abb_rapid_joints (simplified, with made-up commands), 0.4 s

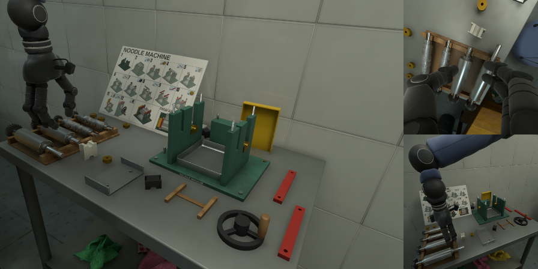R joints 81 26 -108 100 -72 -19 -2, 712 -82 912, 10 -7 -99, -97 23 -11, 51, tips 0 -37 177, 15 36 178, -15 36 178. Torso joints 912. Camera 60 -482 1193, 91 -1 -42, 3 -100 8
MoveAbsJ [80.9,25.6,-108.1,100.2,-71.8,-18.7,-2.3], v10, fine, tool0;
g_MoveTo 51.1;
Set_thumb [0.0,-37.4,176.7];
Set_index [15.2,36.4,178.2];
Set_middle [-15.2,35.9,177.7];
Set_torso [911.6];

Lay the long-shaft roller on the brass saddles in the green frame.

MoveAbsJ [79.6,17.0,-110.1,96.8,-71.3,-20.7,18.3], v300, fine, tool0;
g_MoveTo 50.9;
Set_thumb [0.0,-37.5,176.7];
Set_middle [-15.2,36.5,177.7];
